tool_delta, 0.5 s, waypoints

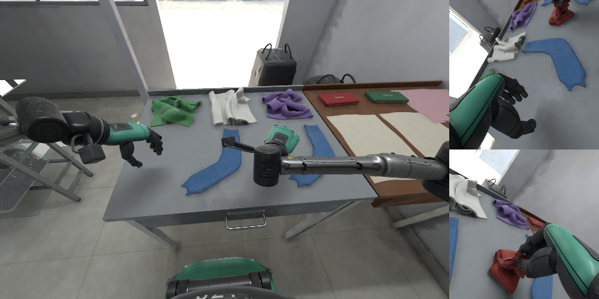R 163 386 330, 23 90 37, 46 -43 78, 0, tips 14 37 124, 21 52 126, 3 50 127, -12 47 122, -28 49 109. L -214 368 272, 1 100 0, -64 0 -77, 45, tips 15 -17 124, 21 -77 125, 4 -77 125, -13 -78 122, -28 -79 109. Base. Head -5 42. Camera 1267, 1 77 63, 100 -1 0

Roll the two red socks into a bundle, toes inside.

R500492503498499503500t503522491i499488495m501491495r500500500l500500500 L495501500500500500501t500500500i500500500m500500500l500500500 B500500500 E500501
